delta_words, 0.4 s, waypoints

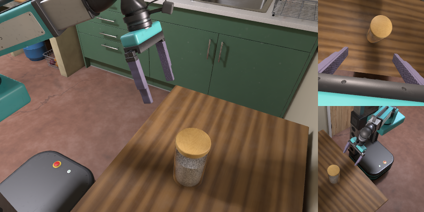R 2 390 528, 29 92 -25, -45 -10 -89, 128. Camera 1451, 0 66 75, 100 0 0

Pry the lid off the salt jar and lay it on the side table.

R right 82 down 66 near 92 tipaway 5 cw 14 tipright 3
